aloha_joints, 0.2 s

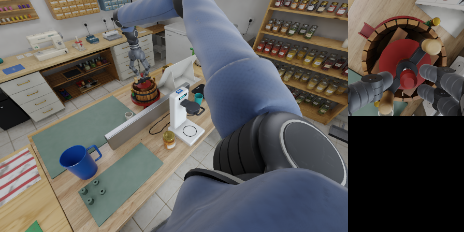R joints 110 39 -134 60 -72 26 -103, 925 -597 256, -3 -6 -100, -85 -52 5, 35, tips 0 -30 176, 15 28 178, -15 28 178. Torso joints 898. Base. Head -47 46. Camera 114 -68 805, 47 -50 -72, -73 -68 0
[1.913, 0.685, -2.343, 1.042, -1.263, 0.448, -1.794, 0.23, 0.000, -0.030, 0.176, 0.015, 0.028, 0.178, -0.015, 0.028, 0.178, 0.898, 0.000, 0.000, 0.000, -0.820, 0.803]

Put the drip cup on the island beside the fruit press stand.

[1.946, 0.682, -2.343, 1.046, -1.296, 0.458, -1.804, 0.41, 0.000, -0.046, 0.176, 0.015, 0.045, 0.178, -0.015, 0.045, 0.178, 0.899, 0.000, 0.000, 0.000, -0.819, 0.803]
